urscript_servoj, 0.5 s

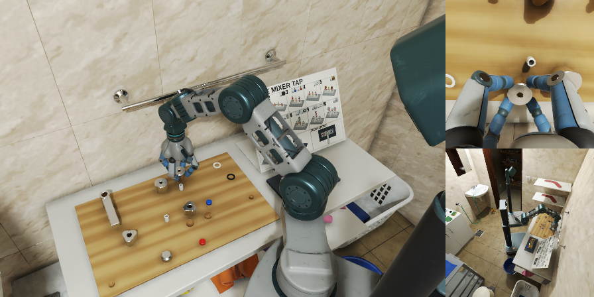R joints 66 -57 44 84 0 52 -22, 579 -224 42, 0 0 -100, 98 22 0, 38, tips 0 -29 157, 29 0 157, 0 29 157, -28 0 157. Torso joints 595. Base. Camera 55 463 916, 34 -66 -67, -88 -47 2
servoj([1.1545, -0.9977, 0.7695, 1.4600, 0.0022, 0.9109, -0.3809])
rq_move(194)
set_thumb([0.000, -0.029, 0.157])
set_index([0.029, 0.000, 0.157])
set_middle([0.000, 0.029, 0.157])
set_ring([-0.028, 0.000, 0.157])
set_torso([0.595])
set_base([0.000, 0.000, 0.0000])

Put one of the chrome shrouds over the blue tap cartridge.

servoj([1.1521, -0.9948, 0.7495, 1.4595, 0.0023, 0.9310, -0.3812])
rq_move(219)
set_thumb([0.000, -0.015, 0.151])
set_index([0.007, 0.000, 0.147])
set_middle([0.000, 0.007, 0.147])
set_ring([-0.004, 0.000, 0.146])
set_base([0.000, 0.000, 0.0002])
